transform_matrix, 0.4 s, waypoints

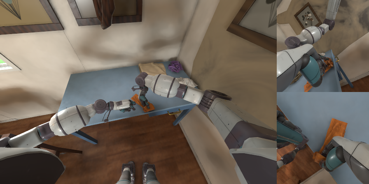R 486 -77 844, -69 -46 -56, 46 31 -83, 5, tips 21 45 153, 29 70 154, 5 71 153. L 452 39 874, 17 -56 -81, -24 77 -59, 0, tips 30 -54 100, 26 -59 153, 8 -55 93. Base. Head 0 52. Camera 102 0 1542, 61 0 -79, 0 -100 0
right matrix: -0.558 0.464 -0.687 0.486 0.830 0.311 -0.464 -0.077 -0.002 -0.829 -0.559 0.844; gripper: 0.005; thumb: 0.021 0.045 0.153; index: 0.029 0.070 0.154; middle: 0.005 0.071 0.153
left matrix: -0.956 -0.238 0.169 0.452 -0.292 0.774 -0.561 0.039 0.003 -0.586 -0.810 0.874; gripper: 0.000; thumb: 0.030 -0.054 0.100; index: 0.026 -0.059 0.153; middle: 0.008 -0.055 0.093
base: 0.000 0.000 0.000
head: 0.001 0.908

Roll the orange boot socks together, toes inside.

right matrix: -0.563 0.560 -0.607 0.491 0.826 0.390 -0.407 -0.073 0.009 -0.731 -0.683 0.844; gripper: 0.008; thumb: 0.021 0.042 0.154; index: 0.030 0.073 0.155; middle: 0.006 0.074 0.154
left matrix: -0.956 -0.239 0.169 0.452 -0.292 0.774 -0.561 0.040 0.003 -0.586 -0.810 0.874; thumb: 0.030 -0.055 0.100; index: 0.026 -0.060 0.153; middle: 0.008 -0.054 0.093
head: 0.003 0.909
